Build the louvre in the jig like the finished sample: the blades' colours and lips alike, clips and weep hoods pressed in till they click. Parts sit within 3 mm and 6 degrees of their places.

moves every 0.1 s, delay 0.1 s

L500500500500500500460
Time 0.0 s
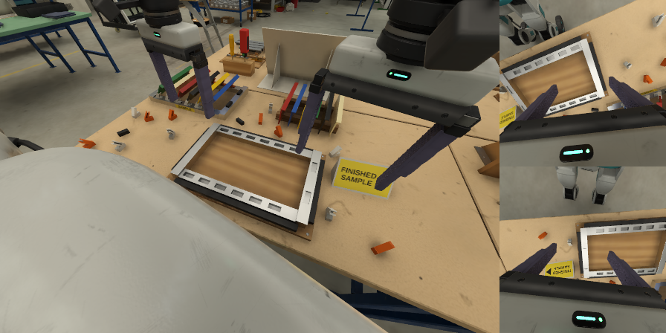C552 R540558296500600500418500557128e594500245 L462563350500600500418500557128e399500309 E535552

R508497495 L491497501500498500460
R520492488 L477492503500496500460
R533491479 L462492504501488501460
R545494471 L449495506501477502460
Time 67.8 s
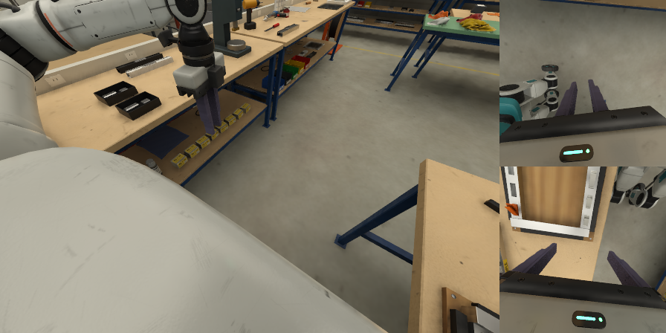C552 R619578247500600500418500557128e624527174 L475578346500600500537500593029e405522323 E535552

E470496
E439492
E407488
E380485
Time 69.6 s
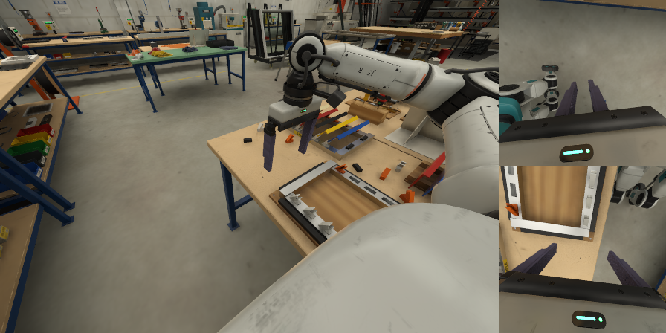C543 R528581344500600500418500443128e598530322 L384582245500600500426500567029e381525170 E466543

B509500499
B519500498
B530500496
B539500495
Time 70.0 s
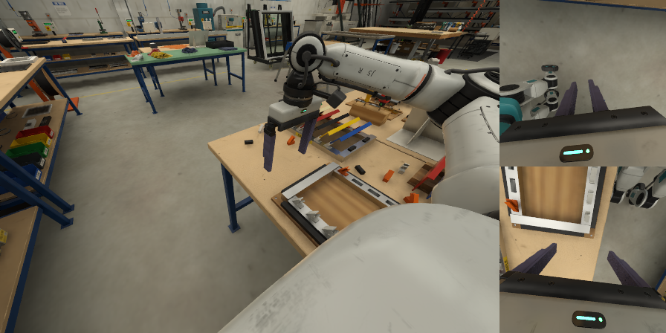C543 R528581344500600500418500443128e599530322 L384582245500600500426500567029e382525169 E466543

B547500494
B553499493
B559499492
B563500491
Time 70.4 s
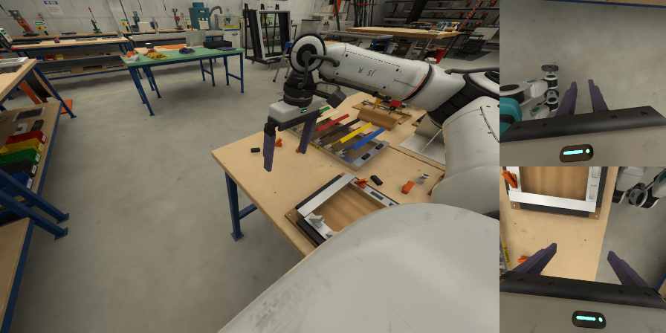C543 R528581344500600500418500443128e600530320 L384582245500600500426500567029e383525167 E466543

B566500491
B567499491
B567499491
B565500491
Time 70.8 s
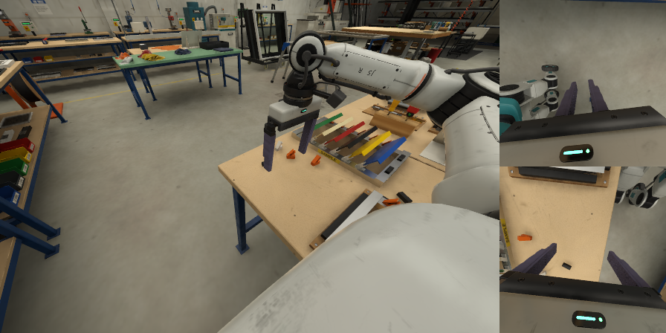C543 R528581344500600500418500443128e600530320 L384582245500600500426500567029e383525167 E466543

B561500492
B556499493
B551499493
B544500494
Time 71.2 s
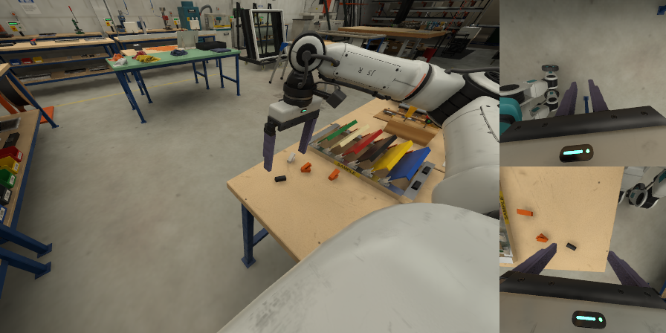C543 R528581344500600500418500443128e600530320 L384582245500600500426500567029e383525168 E466543

B535500495
B525500497
B516500498
hold
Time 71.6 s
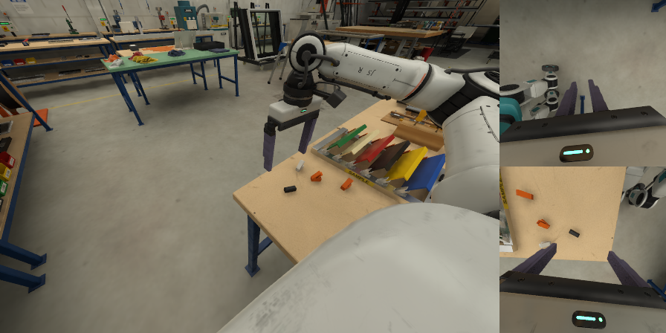C543 R528581344500600500418500443128e599530322 L384582245500600500426500567029e382525170 E466543

B501500496
B501500489
B504500480
R500501501 B506500472
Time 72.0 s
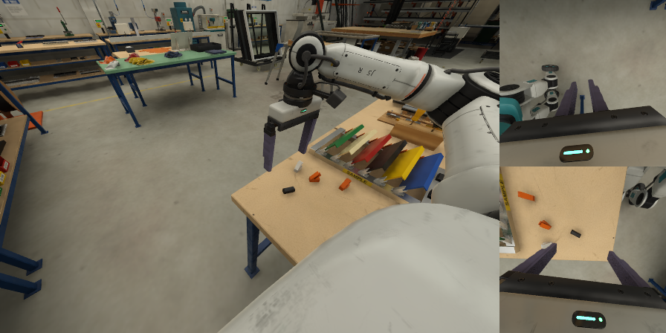C543 R528581344500600500418500443128e597530323 L384582245500600500426500567029e381525170 E466543

L500500501 B507500464
R501500500 B507500457
R501500500 L500500501 B508500450
L500500501 B510499444
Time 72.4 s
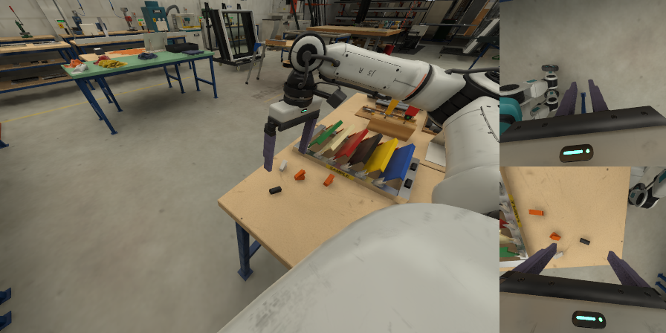C543 R528581344500600500418500443128e597530324 L384582245500600500426500567029e382525168 E466543

B511499439
L501500501 B511499434
R501500500 B512499429
B513499425
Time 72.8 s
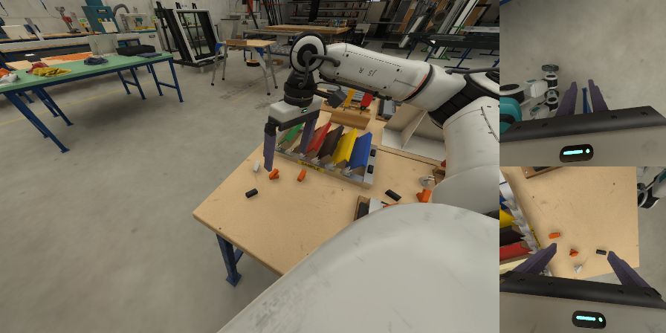C543 R529581344500600500418500443128e596530324 L384582245500600500426500567029e383525167 E466543

B513499422
B513499420
L500500500 B514499418
B514499418
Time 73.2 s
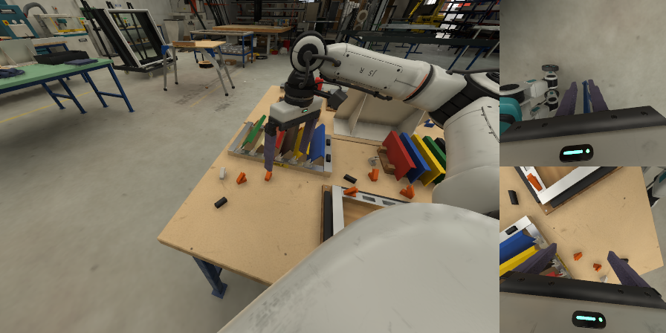C543 R529581344500600500418500443128e596530324 L384582245500600500426500567029e383525166 E466543

B514499418
B513499420
B513499422
B513499425
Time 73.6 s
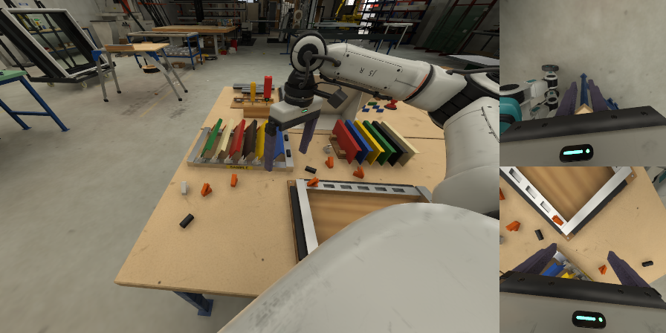C543 R529581344500600500418500443128e596530324 L384582245500600500426500567029e383525167 E466543

B512499428
B511500432
B510500437
B510500443
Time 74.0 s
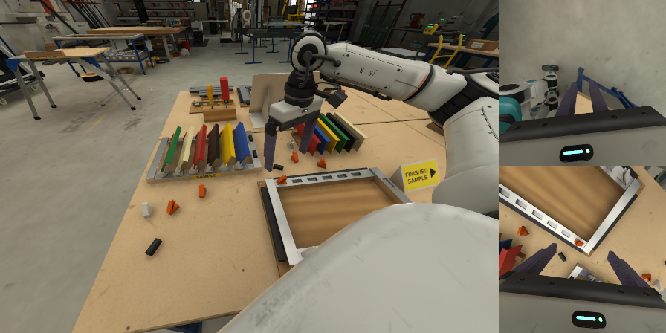C543 R529581344500600500418500443128e596530324 L384582245500600500426500567029e382525167 E466543

B509499450
L500500499 B508499456
B506500463
B505500471
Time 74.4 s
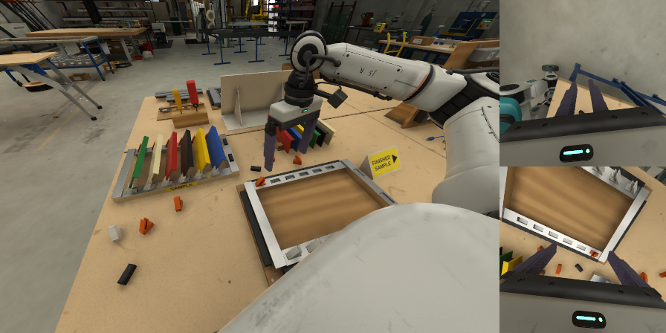C543 R529581344500600500418500443128e597530323 L384582245500600500426500567029e382525169 E466543

R499500499 B503500479
R499500500 B502500487
R499500500 L500499499
hold
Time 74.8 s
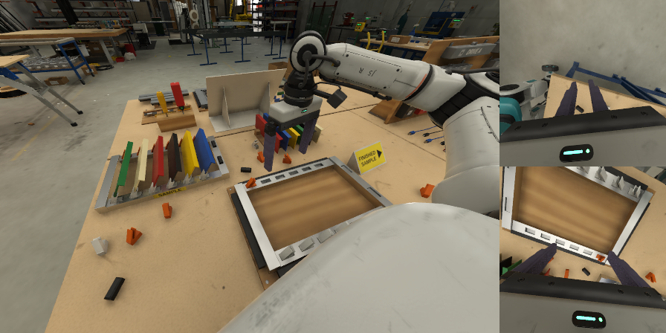C543 R528581344500600500418500443128e598530322 L384582245500600500426500567029e381525170 E466543

hold
hold
hold
R490495508500502500460
R479491518500506500460
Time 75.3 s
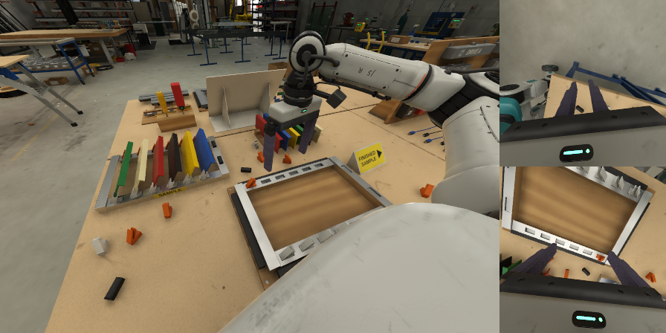C543 R528581344500600500418500443128e598530322 L384581245500600500426500567029e381525170 E466543

R468493528500513500460
R461497535500519500500
R458501538501522500460
R458508538501523500468e452494515
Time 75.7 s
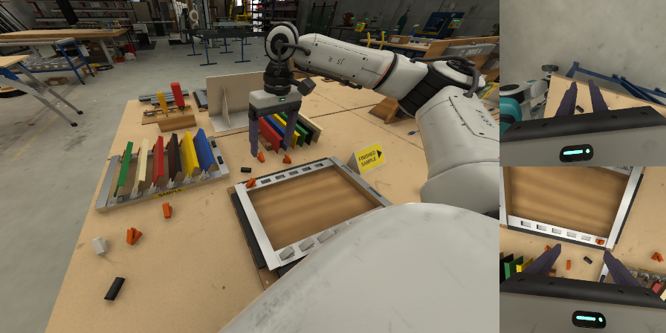C543 R515579356500600499409500459096e584527330 L384581245500600500426500567029e381525170 E466543

R463522533501523500500
R470535527502523500500
R482546516502521500500
R493549507501517501500
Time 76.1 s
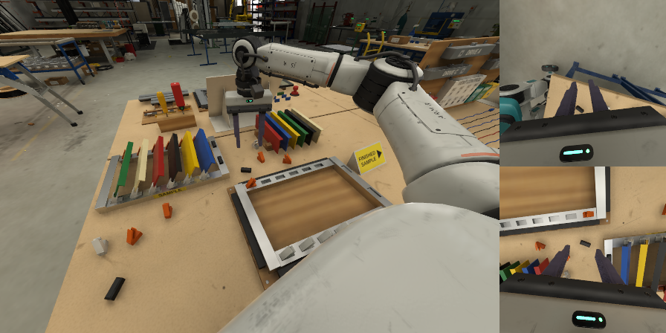C543 R499587370501600499400501493064e565527335 L384582245500600500426500567029e381525171 E466543

R499541502501510501500
R500528501501504501500
R500514500
hold
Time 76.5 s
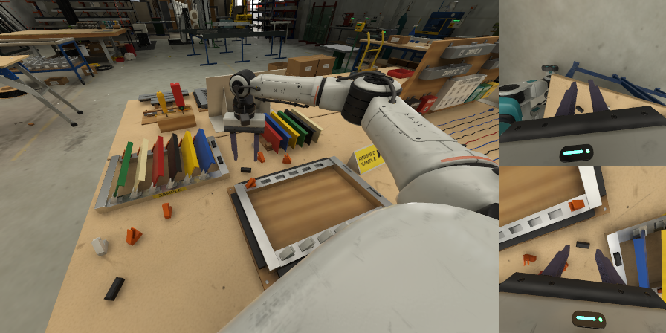C543 R497605371500600499400500510064e563535336 L384582245500600500426500567029e381525170 E466543

R500500500
hold
hold
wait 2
R500514501
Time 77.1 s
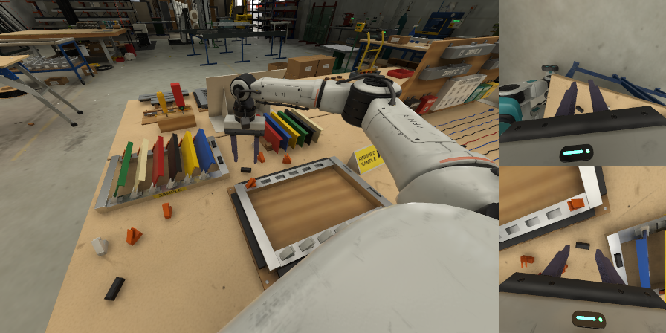C543 R497606371500600500400500510064e563535336 L384582245500600500426500567029e381525170 E466543

R500527501
R500531500
R500525500501500500500
R500514500
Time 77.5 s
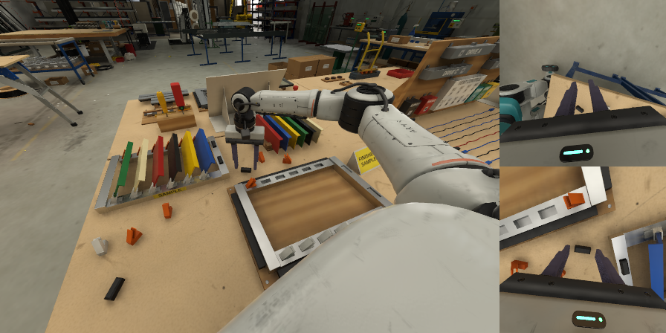C543 R497616371500600500400500510064e563539336 L384582245500600500426500567029e381525170 E466543

hold
hold
R500500500500500500460
R500500500500500500460
R500500500500500500460
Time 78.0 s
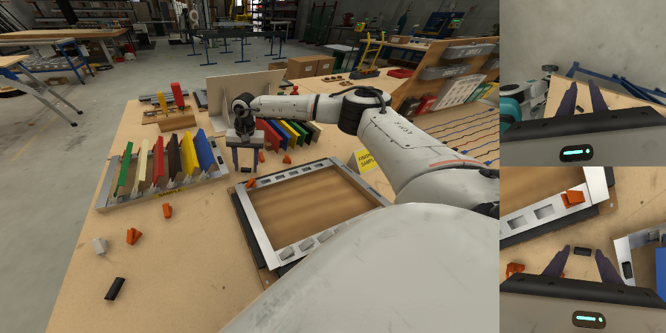C543 R497619372500600500400500510064e563540336 L384582245500600500426500567029e381525170 E466543

R500500500500500500460
R500500500500500500460
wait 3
R501486500500501500500
R503472500500502500500
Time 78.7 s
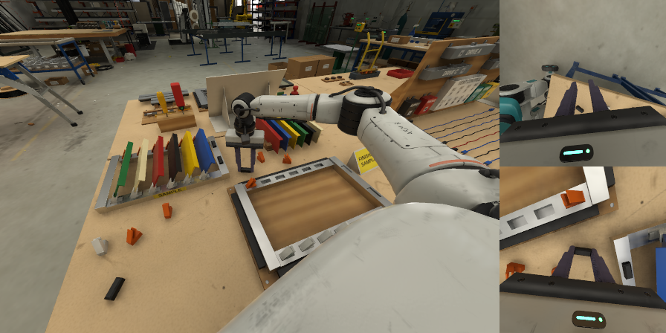C543 R497619372500600500400500510041e563540336 L384582245500600500426500567029e381525170 E466543

R514462499500506500500e516481497
R528461498499511500500
R543472496499516500500
R554486495499519500500
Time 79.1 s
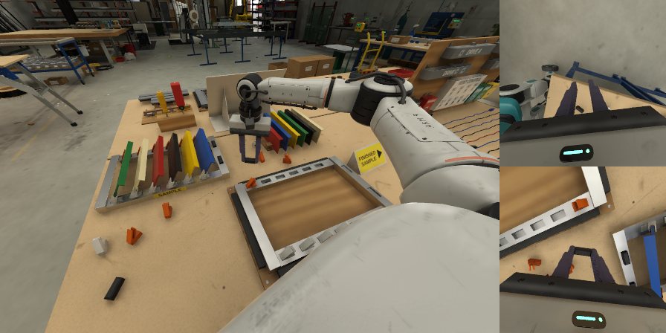C543 R504603371500600501402500519041e570533335 L384581245500600500426500567029e381525171 E466543

R558495495499520500500
R558498496499520500500
R559500495500520499500
R559500495500521499500
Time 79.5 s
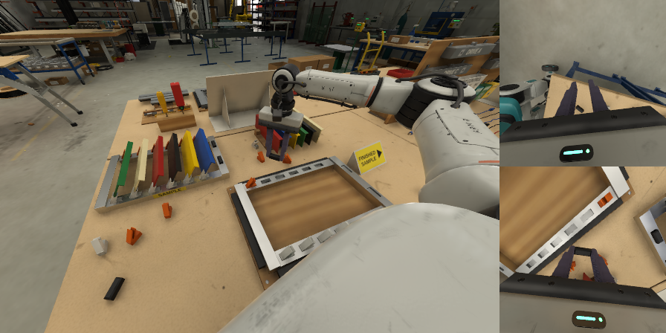C543 R528600369499600500412499547041e591533327 L384581245500600500426500567029e381525170 E466543

R559500495499521499500
R559500495499520500500
R558500496500520500500
R558500495500520499500
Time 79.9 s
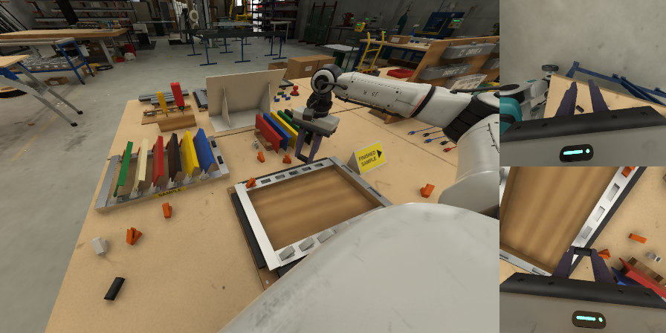C543 R554600367499600500431499572041e608536315 L384581245500600500426500567029e381525170 E466543

R559501495500520499500
R558501495500519499500
R553503496500514500500
R546507497500509500500
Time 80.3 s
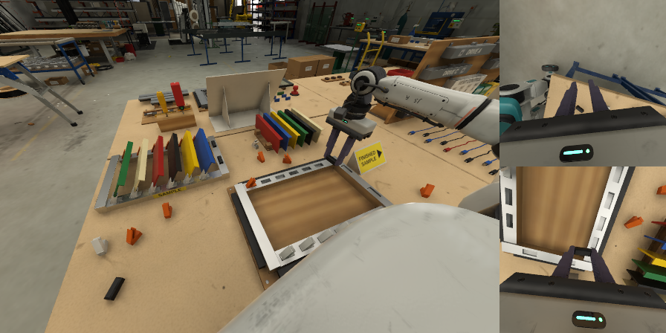C543 R580600365500600501456499590041e619538301 L384581245500600500426500567029e381525170 E466543

R529513498e506504488
R513516499500501499500e501504495
R503510500500500499500
R500503500
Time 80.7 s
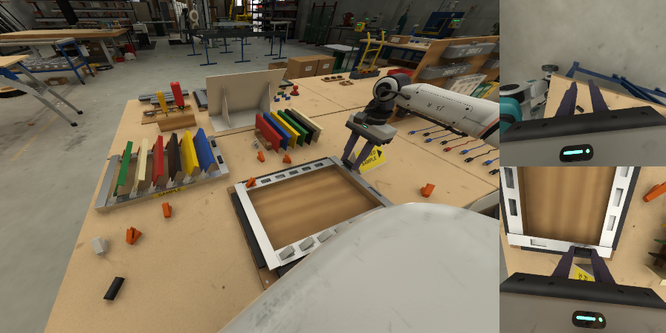C543 R593605364500600500463500593041e623539295 L384581245500600500426500567029e381525170 E466543

hold
hold
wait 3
R499499500502500495500
R498499500504500491500
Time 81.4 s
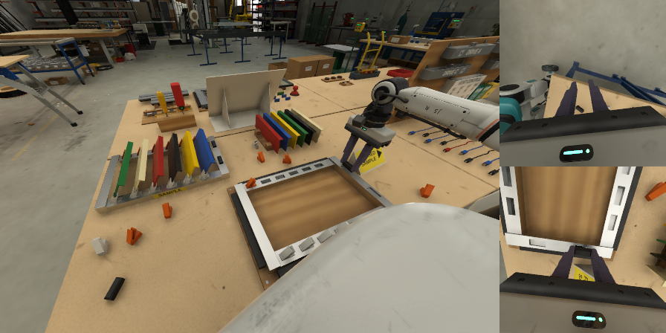C543 R593606364500600500463500593041e623540295 L384582245500600500426500567029e381525170 E466543

R498498500504500489500
R498498500504500489500
R499498500504500489500
R499498500504500489500
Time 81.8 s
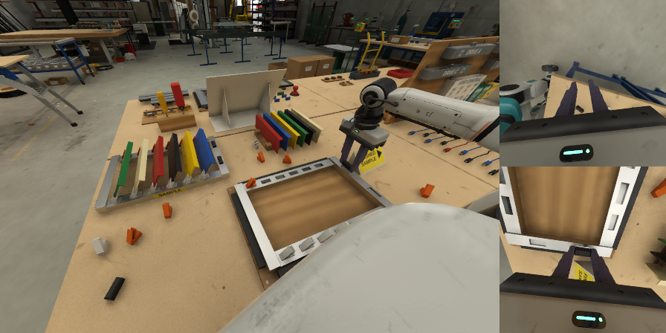C543 R593605364515599506463500593041e622539296 L384581245500600500426500567029e381525170 E466543

R498498500504500489500
R498498500504500490500
R499499500503500494500
hold
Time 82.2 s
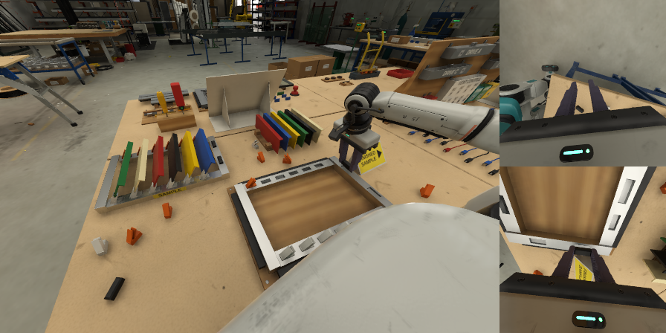C543 R592604364531594513463500593041e621538299 L384582245500600500426500567029e381525170 E466543

hold
hold
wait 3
R499502499
R499505498
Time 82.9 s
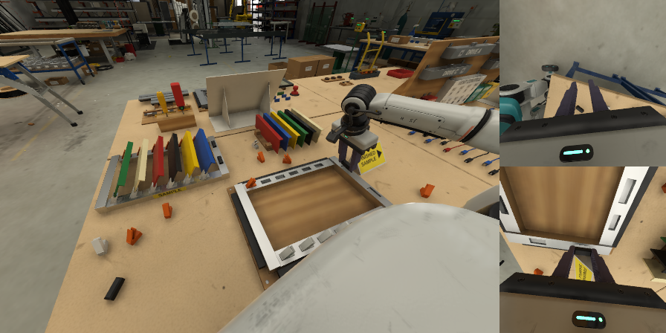C543 R592604364533594514463499593041e620538300 L384581245500600500426500567029e381525170 E466543

R501506499
R503506501
R502506501
R499506500
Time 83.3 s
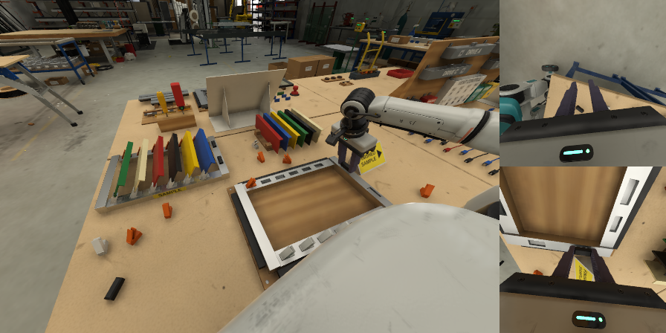C543 R592606364533594514463499593041e621538299 L384581245500600500426500567029e381525170 E466543

R499505499
R499506499
R499509499
R499512499
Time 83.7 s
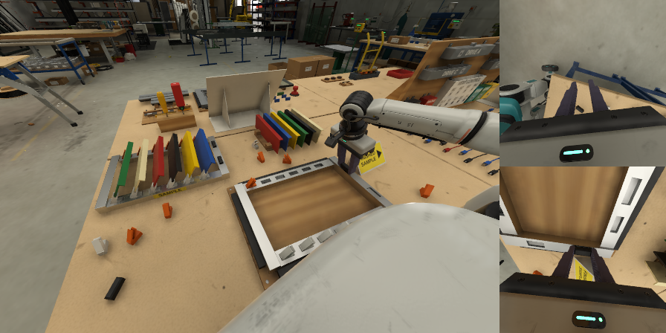C543 R592608364533593514463499593041e620538300 L384582245500600500426500567029e381525171 E466543

hold
R499511499499500502500
R499506499
R499501499
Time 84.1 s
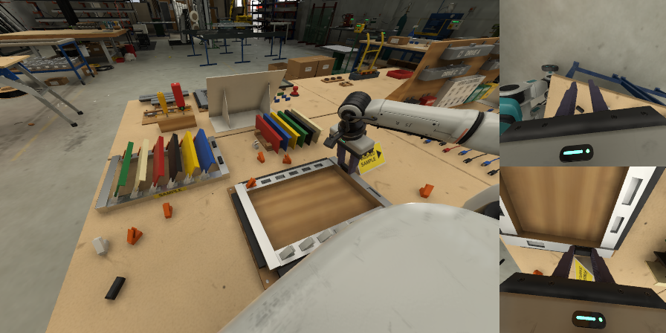C543 R592608365534593514463500593041e620538301 L384582245500600500426500567029e381525171 E466543

R499499499
R499497499
R500496500
hold
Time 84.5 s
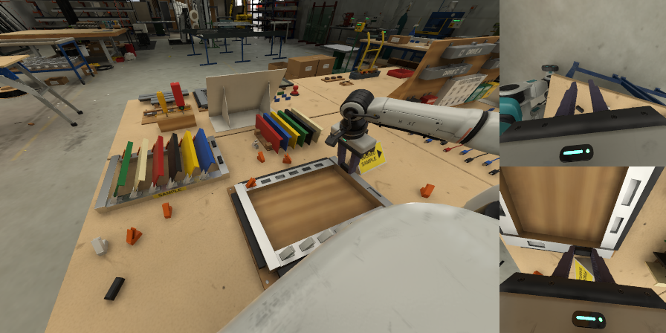C543 R592607364533594513463500593041e620538300 L384581245500600500426500567029e381525170 E466543

hold
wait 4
R500499500
R500497500
hold
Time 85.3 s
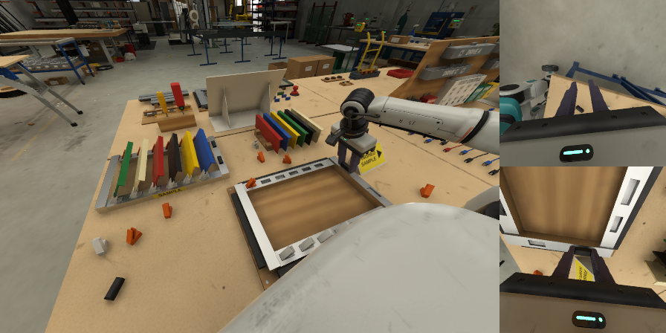C543 R592606364533594513463500593041e620538300 L384581245500600500426500567029e381525170 E466543

hold
hold
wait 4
R500498500
R500497500
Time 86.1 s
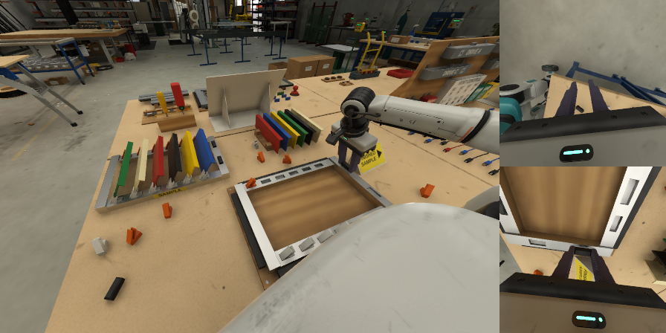C543 R592606364533594513463500593041e620538300 L384581245500600500426500567029e381525170 E466543

hold
hold
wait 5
R500498500
R500497500
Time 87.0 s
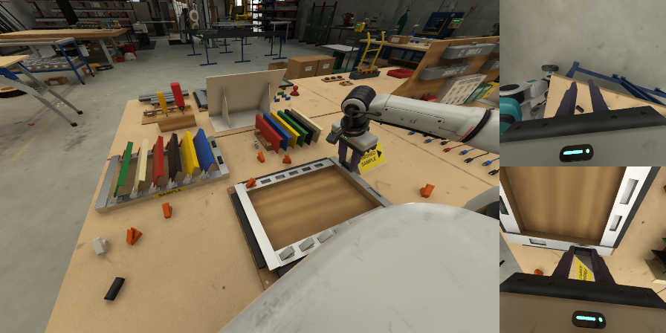C543 R592605364533594513463500593041e621538299 L384581245500600500426500567029e381525170 E466543

hold
R500499500
hold
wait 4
R498503500
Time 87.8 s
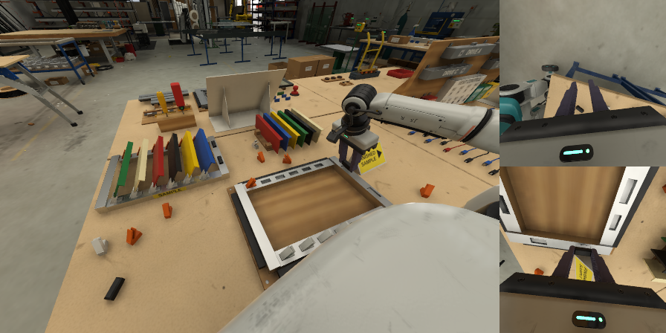C543 R592604364533594513463500593041e621538299 L384581245500600500426500567029e381525170 E466543

R498505500500501500500
R500506501
R503507501
R502507500
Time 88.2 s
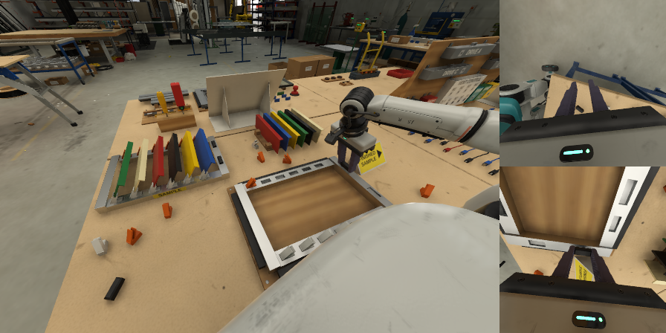C543 R592606364533594513464500593041e620538300 L384581245500600500426500567029e381525170 E466543

R500506500
R499505500
R499507500
R499510500
